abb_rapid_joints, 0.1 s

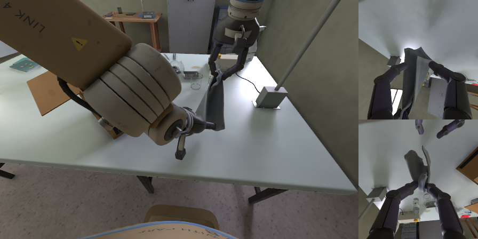R joints 142 -11 -130 56 -73 58 72, 473 -89 1096, 16 1 -99, 16 99 3, 0, tips 0 -7 147, 0 10 148. L joints 131 -5 -106 123 -58 -21 120, 375 -34 969, 57 -36 -74, 26 93 -26, 45, tips 0 31 146, 0 -31 146. Torso joints 426. Head 5 48. Camera 107 7 1293, 66 6 -75, 9 -100 0
T_ROB_R: MoveAbsJ [141.5,-11.4,-130.2,56.4,-73.0,58.1,71.6], vmax, fine, tool0;
T_ROB_R: g_MoveTo 0.0;
T_ROB_R: Set_thumb [0.0,-6.6,147.3];
T_ROB_R: Set_index [0.0,9.9,147.7];
T_ROB_L: MoveAbsJ [130.8,-4.9,-106.4,123.3,-57.9,-20.8,119.8], vmax, fine, tool0;
T_ROB_L: g_MoveTo 45.5;
T_ROB_L: Set_thumb [0.0,31.2,145.9];
T_ROB_L: Set_index [0.0,-30.9,146.4];
Set_torso [426.2];
Set_head [5.1,48.0];

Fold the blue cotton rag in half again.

T_ROB_R: g_MoveTo 0.5;
T_ROB_R: Set_thumb [0.0,9.8,139.1];
T_ROB_R: Set_index [0.0,-13.0,136.4];
T_ROB_L: MoveAbsJ [129.3,-9.5,-108.5,117.6,-59.5,-21.5,119.9], vmax, fine, tool0;
T_ROB_L: g_MoveTo 36.4;
T_ROB_L: Set_thumb [0.0,27.2,144.9];
T_ROB_L: Set_index [0.0,-23.9,145.4];
